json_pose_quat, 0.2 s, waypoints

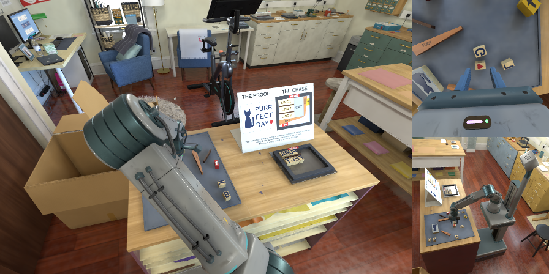R 523 90 73, -1 0 -100, -96 28 0, 44. Base. Camera 4 126 720, 72 -21 -67, -29 -96 0
{"arm": {"position": [0.523, 0.090, 0.073], "rotation": [0.003, 0.598, -0.802, -0.001], "gripper": 0.044}, "base": [0.000, 0.000, 0.000]}

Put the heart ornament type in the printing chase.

{"arm": {"position": [0.523, 0.089, 0.056]}}
